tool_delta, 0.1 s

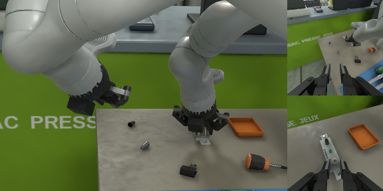R 166 491 1057, 20 77 60, 96 -2 -29, 24. L -54 333 830, 26 59 77, 94 2 -33, 24. Camera 525, 2 36 93, 100 -5 0

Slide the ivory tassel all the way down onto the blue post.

R500499499500500500501 L500500500500500500501
